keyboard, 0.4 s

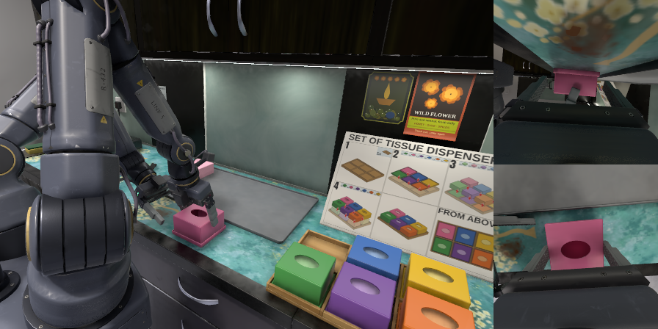R -120 403 643, 16 95 25, 84 -1 -54, 100. L -195 421 692, 74 47 -48, 54 1 84, 110. Base. Camera 462, 1 36 93, 100 -3 0

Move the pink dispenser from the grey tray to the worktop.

R> a1 f4 x14 L> d4 f1 s4
